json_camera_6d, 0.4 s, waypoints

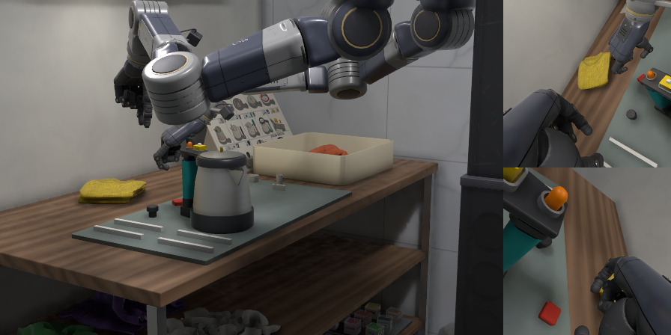R -181 7 1811, -7 93 36, -91 9 -40, 27, tips 16 18 107, 16 76 108, 6 43 74, -10 40 66, -21 39 60. L -226 -101 1547, 1 98 19, 41 17 -90, 13, tips 15 -27 125, 15 -67 126, 6 -43 74, -10 -41 65, -22 -39 60. Base. Camera 456, -1 -98 -20
{"right": {"position": [-0.181, 0.007, 1.811], "rotation": [0.405, 0.354, -0.843, -0.912, 0.089, -0.401], "gripper": 0.027, "thumb": [0.016, 0.018, 0.107], "index": [0.016, 0.076, 0.108], "middle": [0.006, 0.043, 0.074], "ring": [-0.010, 0.040, 0.066], "little": [-0.021, 0.039, 0.060]}, "left": {"position": [-0.226, -0.101, 1.547], "rotation": [0.913, -0.084, 0.398, 0.407, 0.168, -0.898], "gripper": 0.013, "thumb": [0.015, -0.027, 0.125], "index": [0.015, -0.067, 0.126], "middle": [0.006, -0.043, 0.074], "ring": [-0.010, -0.041, 0.065], "little": [-0.022, -0.039, 0.060]}, "base": [0.000, 0.000, 0.000]}

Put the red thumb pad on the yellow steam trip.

{"right": {"position": [-0.181, 0.080, 1.825], "rotation": [0.404, 0.362, -0.840, -0.912, 0.088, -0.401], "gripper": 0.028, "thumb": [0.016, 0.017, 0.106], "index": [0.015, 0.077, 0.108], "middle": [0.006, 0.043, 0.074], "ring": [-0.010, 0.041, 0.066], "little": [-0.021, 0.039, 0.060]}, "left": {"position": [-0.225, -0.101, 1.547], "rotation": [0.913, -0.084, 0.398, 0.407, 0.168, -0.898], "gripper": 0.014, "thumb": [0.015, -0.026, 0.124], "index": [0.015, -0.067, 0.126], "middle": [0.006, -0.043, 0.074], "ring": [-0.010, -0.041, 0.065], "little": [-0.021, -0.039, 0.060]}, "base": [0.000, 0.000, 0.000]}
